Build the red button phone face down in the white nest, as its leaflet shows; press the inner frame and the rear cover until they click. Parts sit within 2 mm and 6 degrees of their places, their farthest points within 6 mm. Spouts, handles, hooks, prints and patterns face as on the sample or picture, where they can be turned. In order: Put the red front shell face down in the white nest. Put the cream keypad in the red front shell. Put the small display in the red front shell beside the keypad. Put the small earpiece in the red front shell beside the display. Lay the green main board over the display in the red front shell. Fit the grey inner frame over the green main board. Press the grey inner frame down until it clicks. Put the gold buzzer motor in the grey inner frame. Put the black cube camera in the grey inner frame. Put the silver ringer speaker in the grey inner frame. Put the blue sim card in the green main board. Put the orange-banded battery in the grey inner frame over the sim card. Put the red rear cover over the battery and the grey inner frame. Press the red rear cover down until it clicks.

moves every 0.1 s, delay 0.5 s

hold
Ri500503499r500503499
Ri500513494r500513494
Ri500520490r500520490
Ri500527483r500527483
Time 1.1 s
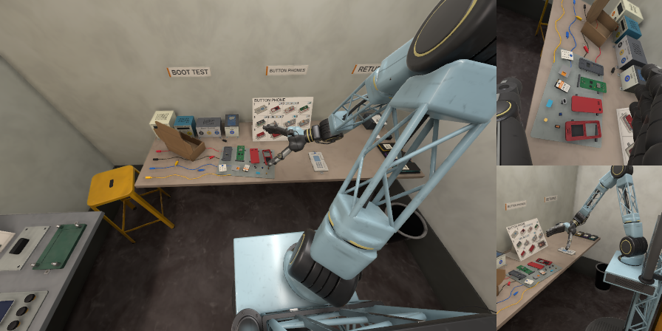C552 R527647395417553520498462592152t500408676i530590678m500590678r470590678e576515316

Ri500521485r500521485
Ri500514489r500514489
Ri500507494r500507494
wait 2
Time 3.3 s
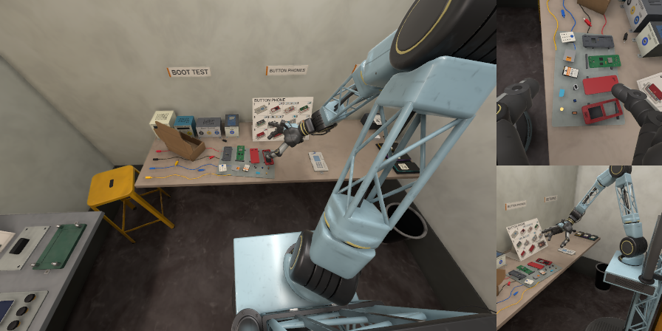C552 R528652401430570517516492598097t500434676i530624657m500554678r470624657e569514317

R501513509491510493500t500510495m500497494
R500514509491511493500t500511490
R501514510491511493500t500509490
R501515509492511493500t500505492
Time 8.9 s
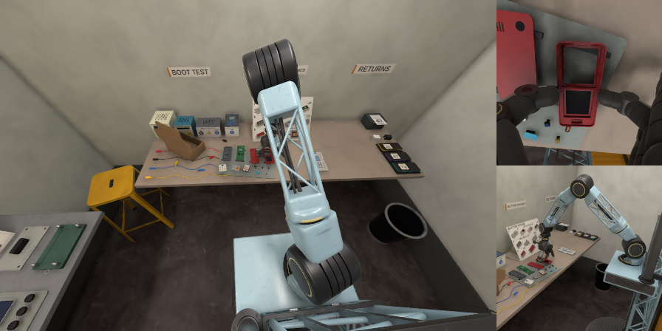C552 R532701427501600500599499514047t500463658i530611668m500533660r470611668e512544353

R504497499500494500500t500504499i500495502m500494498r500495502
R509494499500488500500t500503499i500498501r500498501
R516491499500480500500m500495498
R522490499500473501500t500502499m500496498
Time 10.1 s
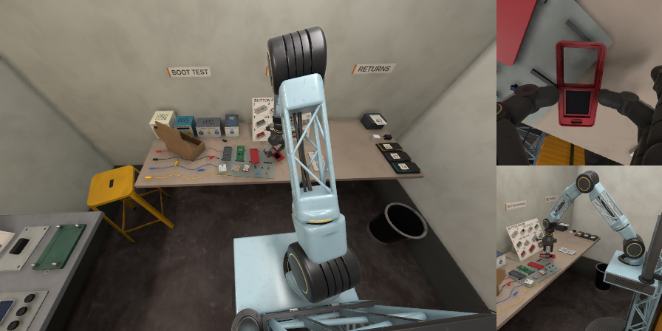C552 R543694426500600501580499560047t500463658i530602673m500533660r470602673e527537351

R533499497500466501500i500502499r500502499
R534500497500467500500
R533501497501467500500
R533501498501466500500
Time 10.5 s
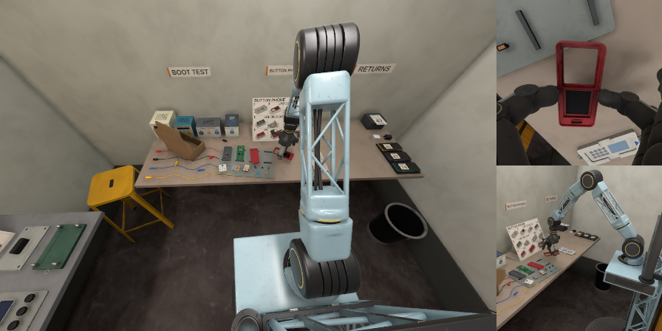C552 R556693425500600501543499590047t500463658i530607670m500533660r470607670e541535351

R534501497500466500500
R533502497500466500500
R533503497501466500500
R533503497501467500500
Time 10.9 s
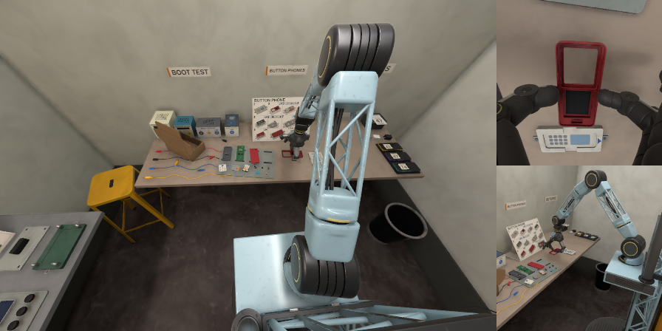C552 R568693423499600500502500600047t500463658i530609669m500533660r470609669e556535350

R533503497501467500500
R532504498501466500500
R532506498501466500500
R530507497501467500500
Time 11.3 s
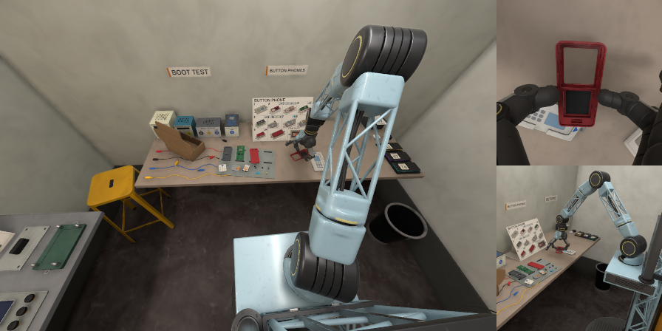C552 R584693422499600500450499587047t500463658i530609669m500533660r470609669e571536348

R527508498501468500500
R524510498501471500500e525512497
R518510498500477500500e519510499
R512508499500484499500
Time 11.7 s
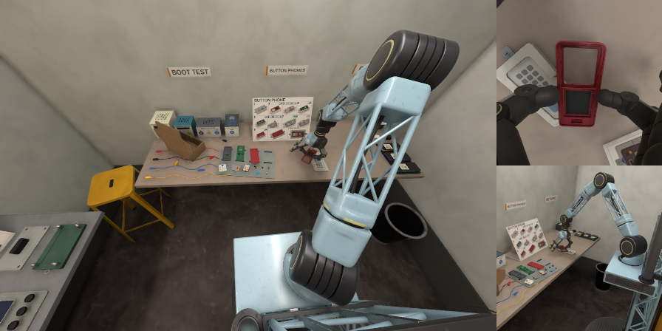C552 R597695421499600501415498553047t500463658i530609669m500533660r470609669e585538345

R506504500501492499500
hold
R500500500500500500500
hold
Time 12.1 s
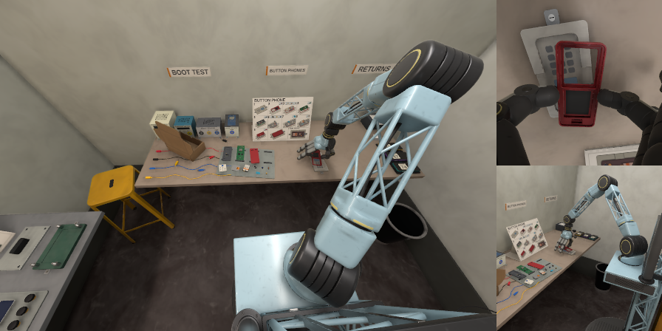C552 R608698420498600501401498510047t500463658i530609669m500533660r470609669e598543343

hold
R501501498
R502503497499500500500
R502506497
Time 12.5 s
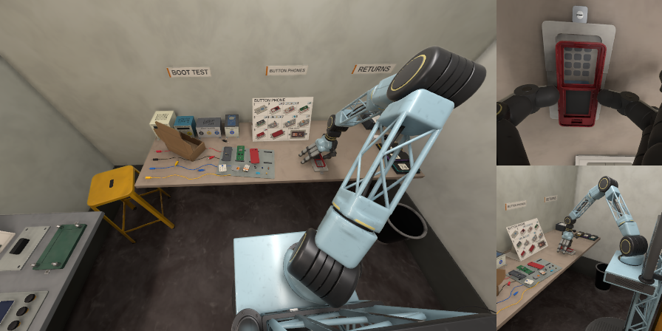C552 R612701420498600501400498496047t500463658i530609669m500533660r470609669e602545343

R501507499499500499500
R500508499
R500507500
R500506499
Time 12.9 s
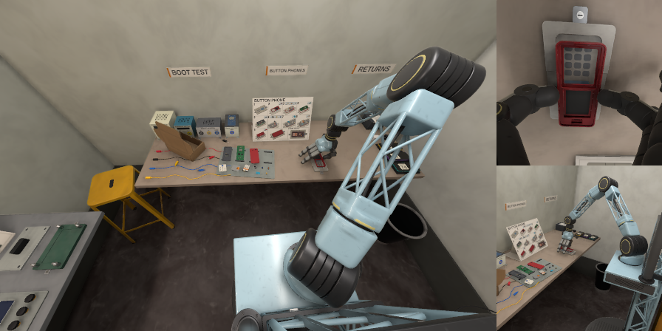C552 R612701420498600501400498496047t500463658i530609669m500533660r470609669e602545343

R500504500t500501499i500501499m500498499r500501499
Rt500501500i500501500m500499500r500501500
Rt500500501i500500501m500501500r500500501
R500499500t500499500i500499501r500499501
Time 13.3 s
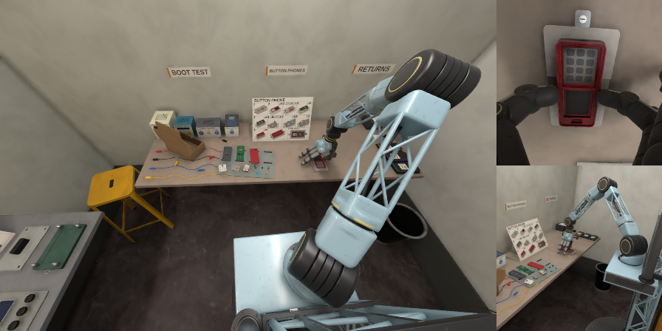C552 R612703419499600500400499495047t500463658i530609669m500533660r470609669e602547344

R500497500t500499501m500502501
R500494500t500499502i500501499m500502503r500501499
R500491499t500499501i500511492r500511492
R500487499t500500501
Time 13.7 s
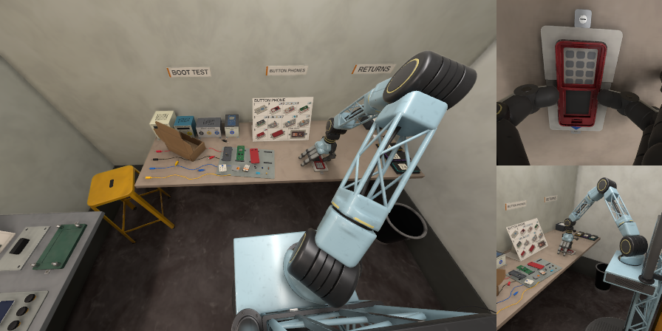C552 R613705419499600500400499496047t500463658i530610668m500533659r470610668e602548345

R500486500i500511492r500511492
R500490501
Ri500505496r500505496
Ri500505495r500505495
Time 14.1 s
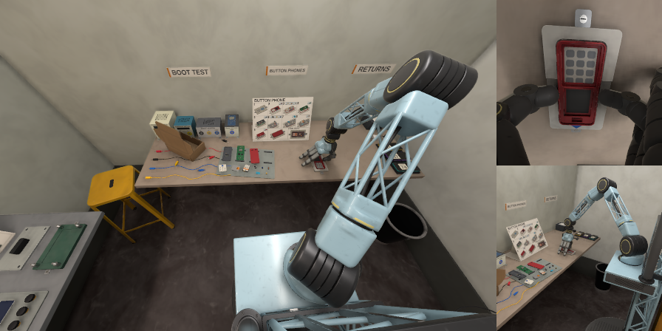C552 R613705419499600500400499496049t500462659i530606672m500534660r470606672e602547345

Ri500505495r500505495
R499499499t500502498i500505496m500499498r500505496
R492497499t500501499m500499499
R482493498t500502499i500503497m500497499r500503497
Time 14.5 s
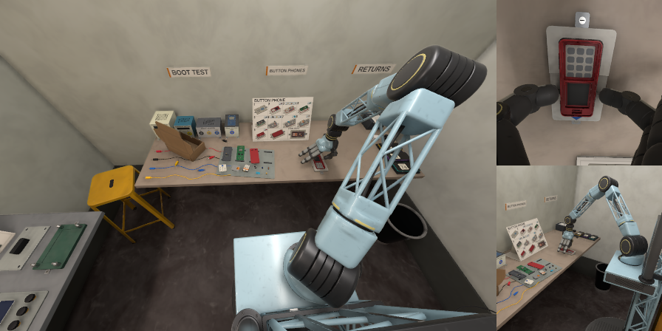C552 R613700419499600500400499496050t500462660i530618663m500536663r470618663e601544342

R467491497500499500500t500502499i500504496m500498499r500504496
R456490496t500501500i500502498r500502498
R449492496500499500500i500501499m500499499r500501499
R446493495500499500500t500499499i500505496r500505496
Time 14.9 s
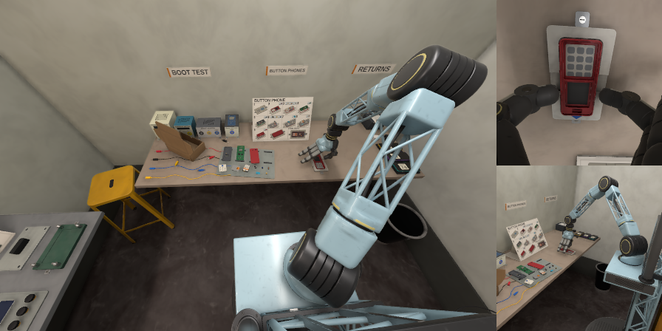C552 R613699419499600500400499496050t500462660i530619662m500536662r470619662e601544342

R444495494500498500500t500499500m500498499
R443496494t500501500i500503498m500497499r500503498
R444497495499499501500t500501500i500499501r500499501
R444498495499499501500i500503497m500502500r500503497
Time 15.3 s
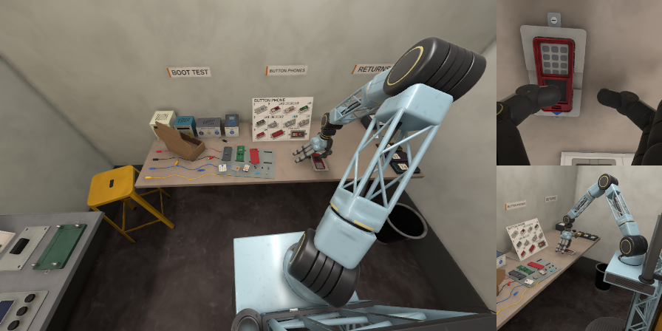C552 R601696418499600500400499495045t500465659i530620661m500533661r470620661e595540342

R444498495i500503497r500503497
R444498494500498500500
R444498495i500504496r500504496
R444500494
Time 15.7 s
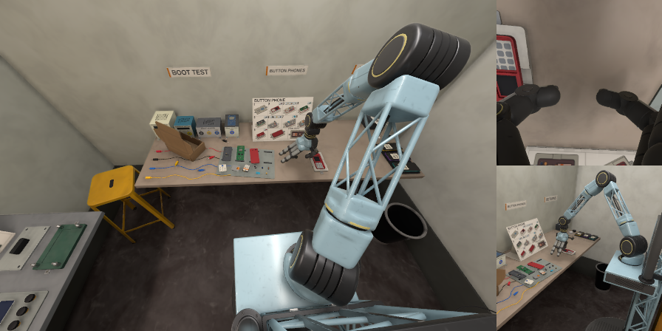C552 R578694416500600500400500493044t500464658i530622659m500531660r470622659e582535343

R444500494500499501500
R444500495
R445500495500498500500
R444501495
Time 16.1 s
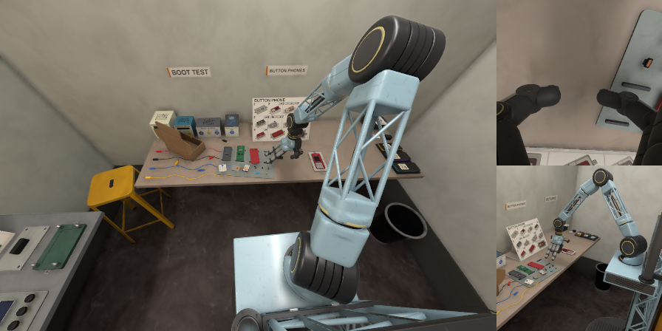C552 R558693414499600500400499492044t500465658i530622660m500532660r470622660e570532344

R444501495
R444501495500499501500
R444501495
R444502494500498500500
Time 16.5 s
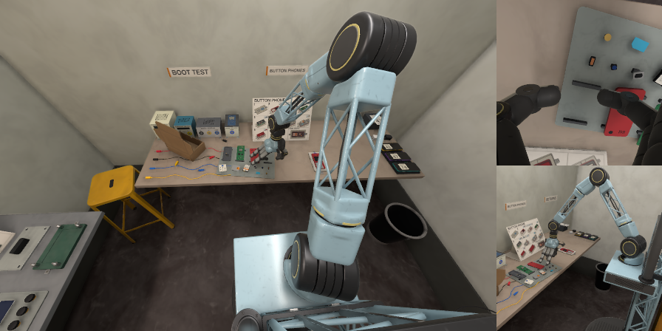C552 R533693412499600500401499490045t500465658i530622660m500533660r470622660e558532346

R444502494
R444503495
R445505495500499501500
R445506495500498501500
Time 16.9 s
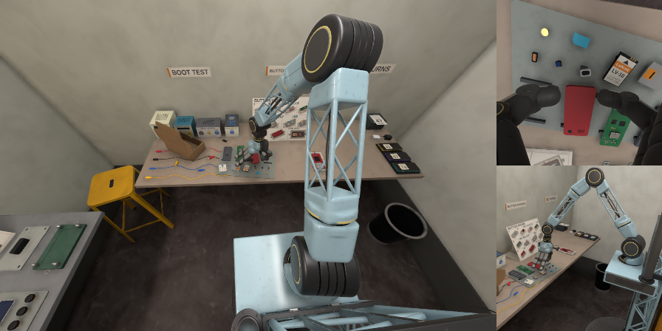C552 R512693410500600500401500489045t500465658i530622660m500533660r470622660e545533348

R448507495
R453509495
R464509497500499500500
R476508498
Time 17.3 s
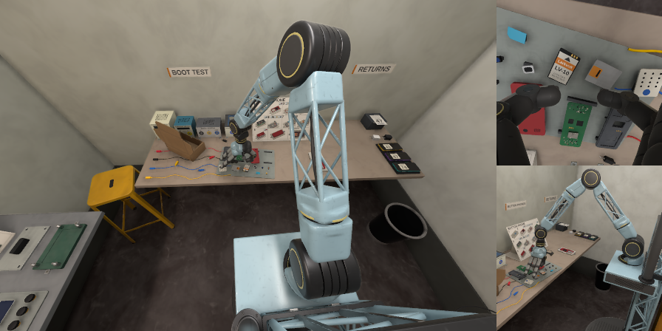C552 R490694408500600500401500487045t500465658i530622659m500533660r470622659e531535349

R489504499
hold
R500500500
hold
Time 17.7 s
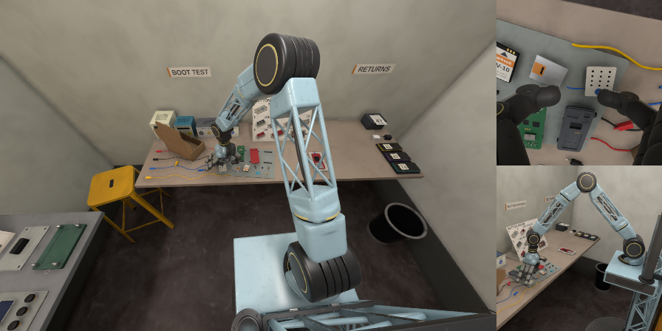C552 R465697405499600500401499485045t500465658i530622659m500533660r470622659e519540352

R500501500
R501504499500500501500
R501508499
R501511499
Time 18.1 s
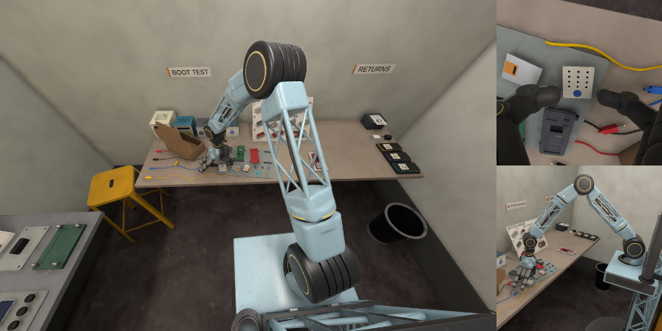C552 R459700405500600500401500484045t500465658i530622659m500533660r470622659e514543352

R500511499
R501508499
R501506500
hold
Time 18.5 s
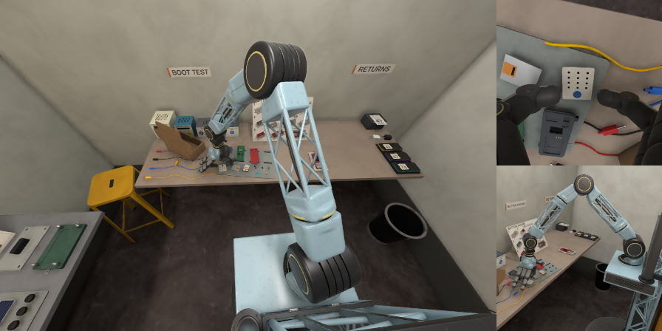C552 R459701405499600500401499484045t500465658i530622659m500533660r470622659e514543353

hold
hold
Rt500501499i500503497m500497500r500503497
Rt500503499m500496500
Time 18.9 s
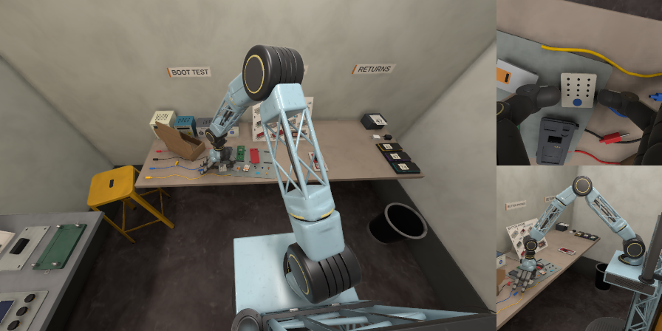C552 R459705404499600500401499484045t500465658i530622659m500533660r470622659e513546354

Rm500496501
Rt500506500m500496501
Rm500495500
Rt500500501m500499500
Rt500500499i500502498m500496498r500502498
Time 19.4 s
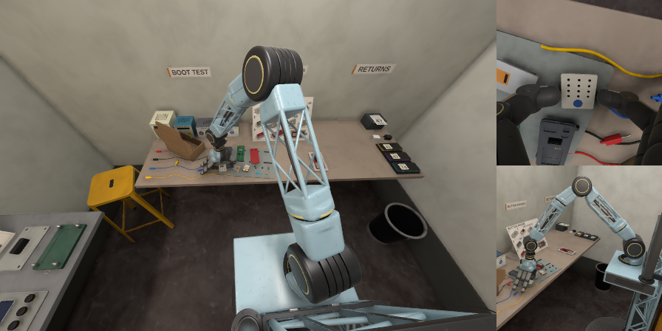C552 R459705404499600500401499484044t500465658i530622660m500532660r470622660e513546355

Ri500499500r500499500
R500500500t500502499i500498501r500498501
R500498500i500499501r500499501
R500495500i500501499r500501499
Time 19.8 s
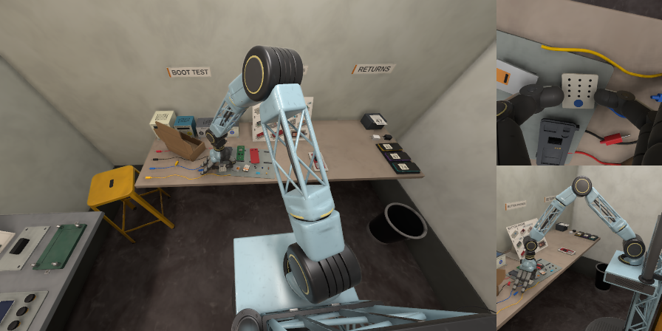C552 R459705405499600500401499484036t500469658i530621660m500528661r470621660e513546355

R500492500
R500490500
R500488500i500497502r500497502
R500489499
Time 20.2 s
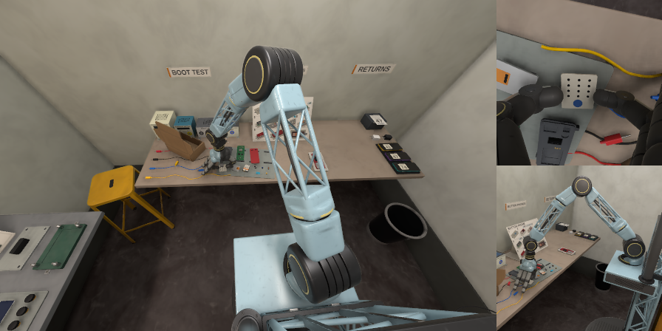C552 R459705405499600500401499484036t500468658i530615665m500528660r470615665e513546355

Ri500495503r500495503
R500499500
Ri500497502m500497500r500497502
hold
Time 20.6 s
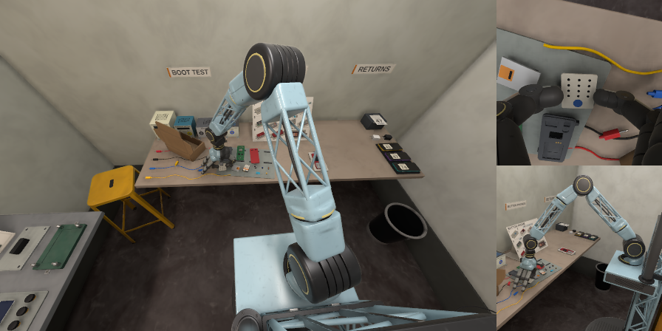C552 R459702405499600500401499484036t500468658i530617664m500528660r470617664e514545354

R505498500
R513495500
R526492501
R538490502500501500500
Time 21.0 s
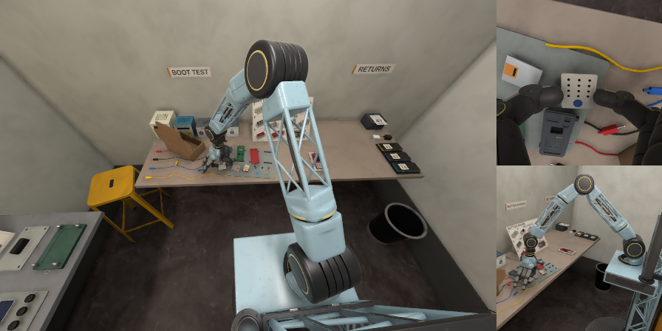C552 R459700404499600500401499484036t500468658i530611667m500528660r470611667e515543352

R548491503
R554494502500501500500
R556495502500501500500
R556497502500502500500
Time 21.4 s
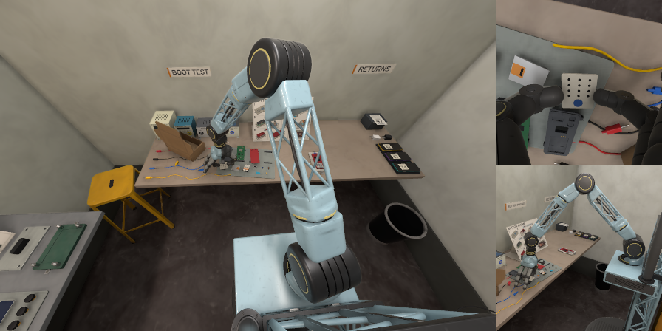C552 R461699404499600500401499484036t500468658i530610668m500528661r470610668e516542352

R556498503
R557499502
R556499503499501500500
R556499503499502499500
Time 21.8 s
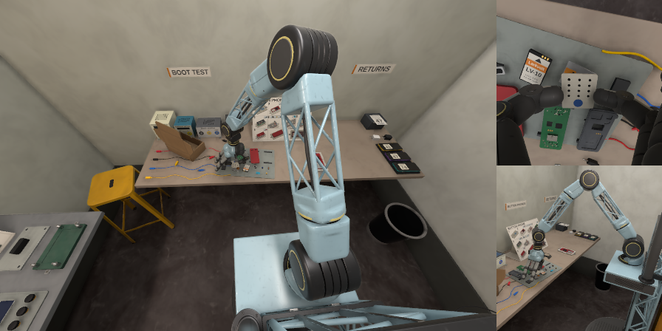C552 R479696405498600500401498485036t500468658i530610668m500528661r470610668e528537350

R556500503
R556500502500501499500
R556501502500501500500
R556501503500502500500
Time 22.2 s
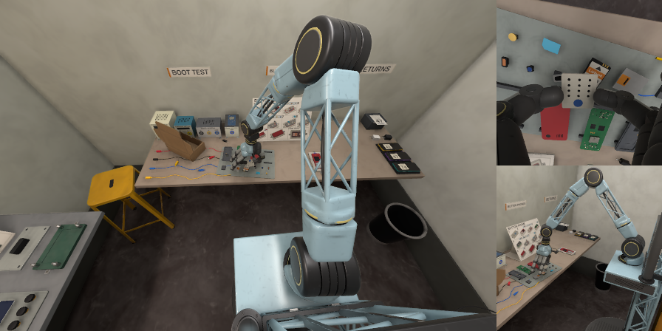C552 R505695406498600500401498487036t500468658i530610668m500528661r470610668e541533348

R556502503
R556501502
R556502502500501500500
R556502503
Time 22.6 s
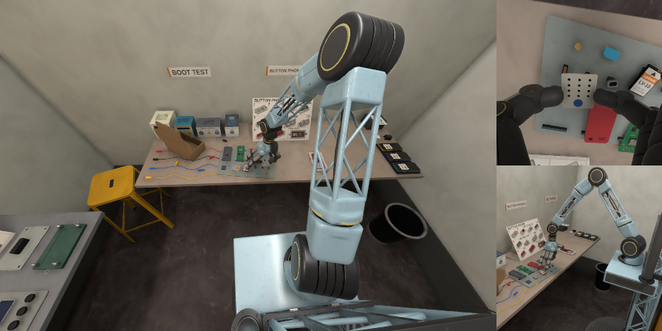C552 R528695407499600499401499489036t500468658i530610668m500528661r470610668e554532346

R556503503500502499500
R556503503
R555503502
R556504503500501500500
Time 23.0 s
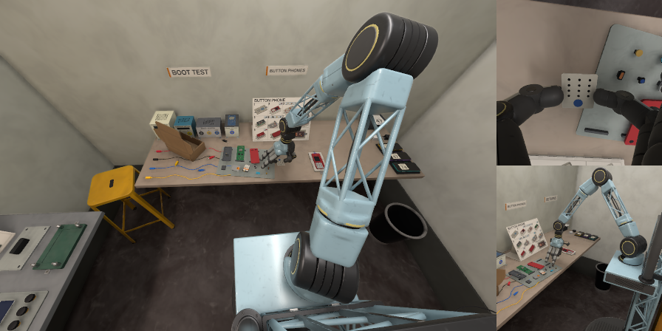C552 R548695408498600499400498490036t500468658i530610668m500528661r470610668e568532344

R556505503500502500500
R555507503e527511496
R553508502e525512497
R550510502501501499500e525513498
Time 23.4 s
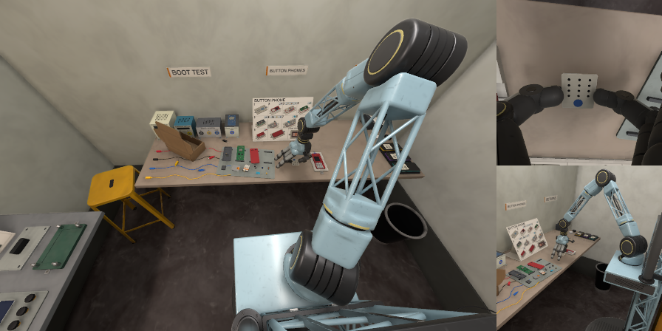C552 R574697409499600499400499492036t500468658i530610668m500528661r470610668e581534342

R542510502501502499500e522512499
R530509501e516511501
R517506501e509507501
R507503500500500500500e503503501
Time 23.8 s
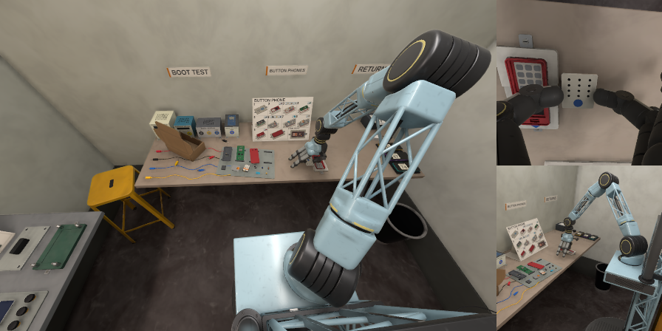C552 R596699411498600499400498494036t500468658i530610668m500528661r470610668e593538340

Re500501501
R500500500
hold
R500501500
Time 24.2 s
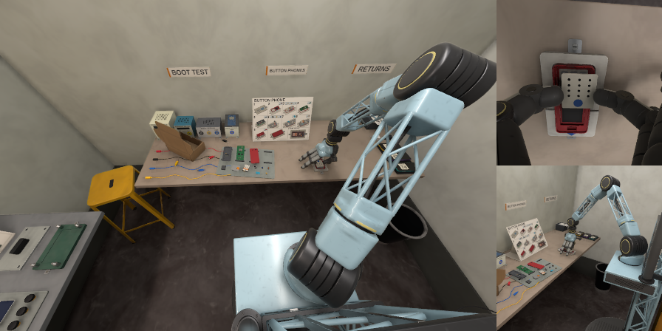C552 R612703411498600500400498496036t500468658i530610668m500528661r470610668e603543340

R500503499500500502500
R500504499
R501504499
R499503500t500501499m500498499
Rt500500501m500499500
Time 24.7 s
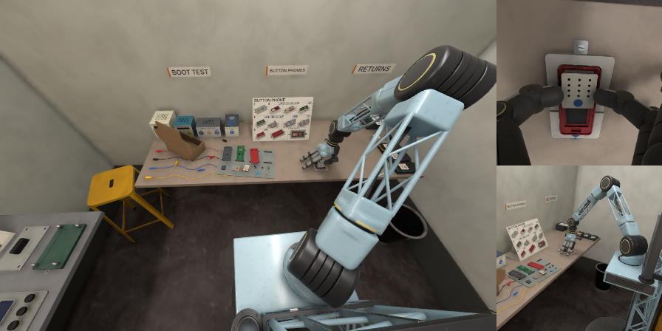C552 R613703411498600499400498496036t500468658i530610668m500528661r470610668e604544340

Rt500499500m500501500
hold
Rt500498501m500502500
Rt500497501m500502500
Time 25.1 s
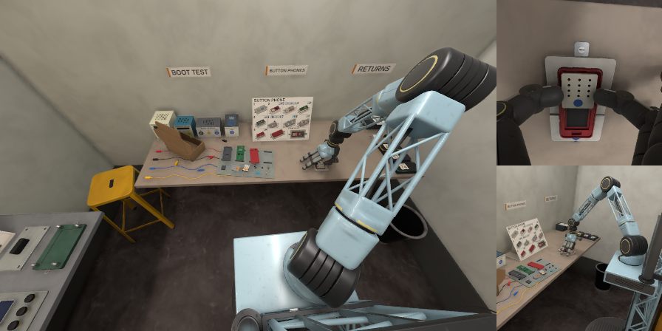C552 R613705411496600499400496495036t500468658i530610668m500528661r470610668e605545340

Rt500496501m500502500
Rt500496501
Rt500496501
Rm500501500
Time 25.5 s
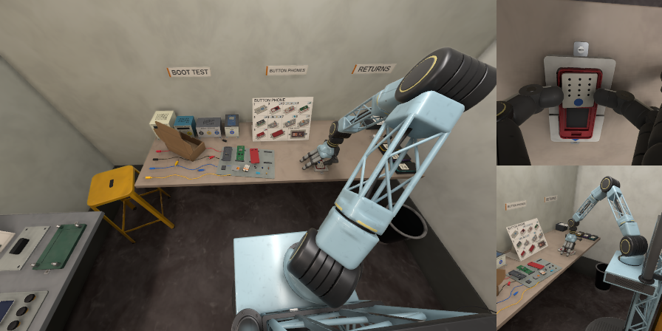C552 R613705411497600500400497495037t500468657i530610668m500528661r470610668e605545340

R500500500t500497501
R500499500m500501500
R500496500
R500493500
R500489500t500501500i500505497r500505497
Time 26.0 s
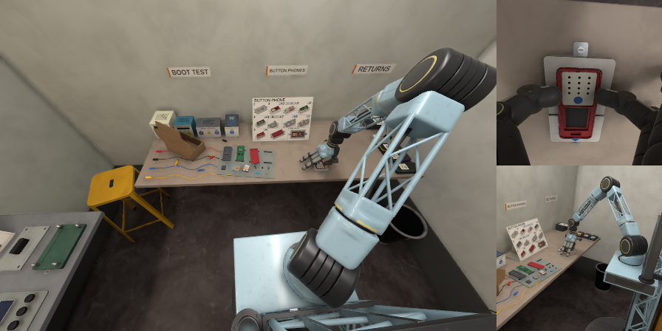C552 R613705411497600500400497495041t500466657i530610668m500530661r470610668e605545340

R500486500t500503500i500509493r500509493
R500488500i500510492r500510492
R500493500i500508493r500508493
Ri500506495r500506495
hold
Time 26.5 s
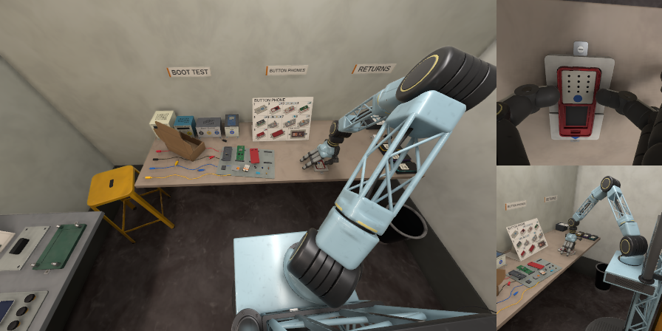C552 R613703411497600499400497495045t500463658i530610668m500531661r470610668e605544339

Ri500502498r500502498
R495498500500498500500t500502500m500499500
R487495499500495500500
R474491499500492500500t500501500
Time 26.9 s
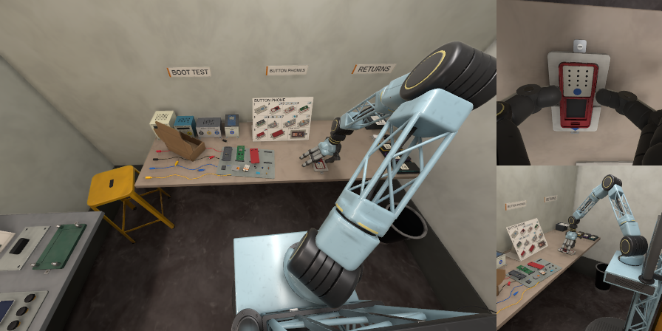C552 R613699411497600500400497496042t500466658i530621660m500531661r470621660e604542337

R462490498500489500500i500501500r500501500
R451491498500486500500
R445492497500485500500
R443494497500485500500
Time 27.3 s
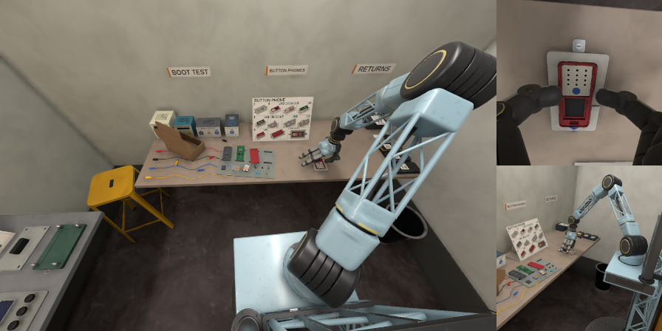C552 R612699411496600499400496495042t500466658i530624657m500531661r470624657e604541337

R443496497500485500500
R443498497500485500500
R443498497501486500500
R442499497501486500500
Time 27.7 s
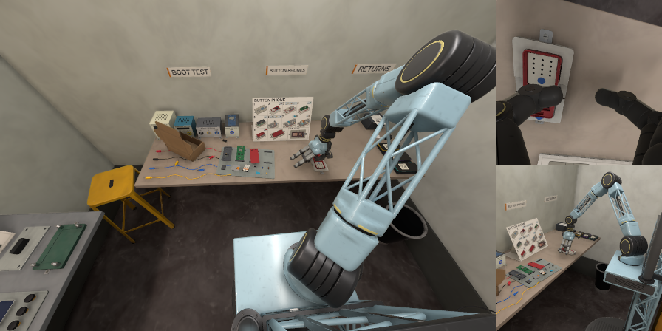C552 R598695410497600499402497480040t500467658i530626656m500530661r470626656e598537336

R443499497500486500500
R443500497500485500500
R443500498500485500500
R443500497500486500500
